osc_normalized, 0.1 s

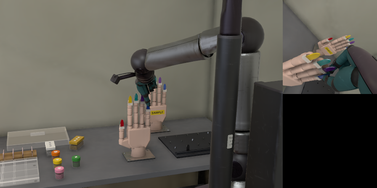R 498 74 217, 8 -35 -93, 97 -21 16, 0, tips 16 39 124, 17 52 126, 7 45 62, -10 42 56, -22 41 51. Camera -708 657 616, 88 -40 -27, -42 -91 1

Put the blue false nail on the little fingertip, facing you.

[0.000, -0.002, -0.002, 0.000, 0.000, 0.000, 1.00, 0.000, 0.000, 0.000, 0.000, 0.000, 0.000, 0.000, 0.000, 0.000, 0.000, 0.000, 0.000, 0.000, 0.000, 0.000]
